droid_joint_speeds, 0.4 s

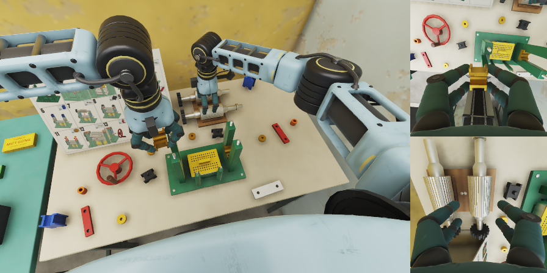R joints 72 20 -86 60 -104 80 41, 570 -130 96, 0 0 -100, -100 0 0, 64, tips 19 -40 131, 19 40 131, -19 40 131, -19 -40 131. L joints 98 27 -91 119 -82 89 5, 351 34 270, 0 1 -100, 8 -100 -1, 25, tips 19 20 130, 19 -21 131, -19 -21 131, -19 20 131. Torso joints 770. Base. Camera 119 -16 652, 48 -12 -87, -23 -97 0

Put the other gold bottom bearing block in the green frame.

[0.00, 0.00, 0.00, 0.01, 0.00, 0.00, 0.00, 0.43, 0.000, 0.000, 0.000, 0.000, 0.000, 0.000, 0.000, 0.000, 0.000, 0.000, 0.000, 0.000, -0.13, -0.10, -0.12, -0.09, -0.18, -0.12, -0.09, 0.91, 0.000, 0.000, 0.000, 0.000, 0.000, 0.000, 0.000, 0.000, 0.000, 0.000, 0.000, 0.000, 0.000, 0.000, 0.000, 0.000]
